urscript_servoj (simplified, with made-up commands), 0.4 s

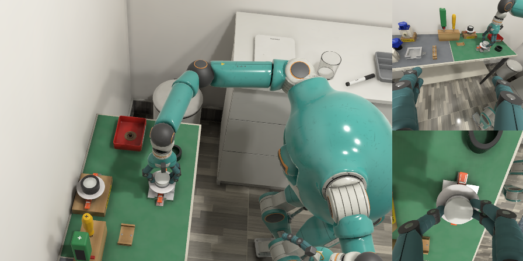R joints 112 38 -69 79 88 -94 -115, 562 -24 845, 0 1 -100, -100 0 0, 44, tips 0 -31 145, 12 30 146, -12 30 147. L joints 12 55 87 139 -66 103 -82, 295 384 1034, 71 -40 -58, -46 -89 5, 126, tips 0 75 145, 12 -74 147, -12 -74 147. Torso joints 366. Base. Camera 673 905 2305, -14 -60 -79, -99 14 6
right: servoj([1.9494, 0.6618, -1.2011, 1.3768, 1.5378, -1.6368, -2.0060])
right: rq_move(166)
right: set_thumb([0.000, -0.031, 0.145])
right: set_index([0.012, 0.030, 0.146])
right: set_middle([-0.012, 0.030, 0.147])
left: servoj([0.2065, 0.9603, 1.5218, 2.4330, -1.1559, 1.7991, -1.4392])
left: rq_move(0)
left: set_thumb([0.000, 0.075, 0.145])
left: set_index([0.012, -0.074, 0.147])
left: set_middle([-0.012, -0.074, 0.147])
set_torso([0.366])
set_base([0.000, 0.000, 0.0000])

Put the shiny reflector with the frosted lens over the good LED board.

right: rq_move(137)
right: set_thumb([0.000, -0.039, 0.146])
right: set_index([0.012, 0.036, 0.146])
right: set_middle([-0.012, 0.037, 0.147])
set_base([0.000, 0.000, -0.0001])
